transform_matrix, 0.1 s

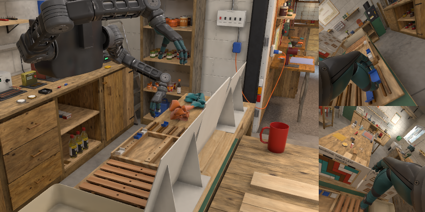R 592 10 590, 0 0 -100, 100 0 0, 96, tips 15 -12 123, 21 106 124, 4 106 125, -13 107 122. L 182 462 111, 2 -8 -100, -20 98 -9, 42, tips 15 -18 124, 23 -75 125, 6 -75 125, -10 -42 57. Base. Camera 1283 -1053 866, -54 76 -35, 81 58 2
right matrix: 0.000 1.000 0.000 0.592 1.000 0.000 0.001 0.010 0.001 0.000 -1.000 0.590; gripper: 0.096; thumb: 0.015 -0.012 0.123; index: 0.021 0.106 0.124; middle: 0.004 0.106 0.125; ring: -0.013 0.107 0.122
left matrix: -0.979 -0.203 0.016 0.182 -0.204 0.975 -0.085 0.462 0.001 -0.087 -0.996 0.111; gripper: 0.042; thumb: 0.015 -0.018 0.124; index: 0.023 -0.075 0.125; middle: 0.006 -0.075 0.125; ring: -0.010 -0.042 0.057
base: 0.000 0.000 0.000

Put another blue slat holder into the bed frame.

right matrix: 0.000 1.000 0.000 0.592 1.000 0.000 0.000 0.009 0.000 0.000 -1.000 0.590
left matrix: -0.979 -0.204 0.016 0.188 -0.205 0.975 -0.088 0.431 0.002 -0.089 -0.996 0.118; gripper: 0.027; thumb: 0.016 -0.038 0.120; index: 0.023 -0.065 0.123; middle: 0.006 -0.065 0.122; ring: -0.010 -0.043 0.056
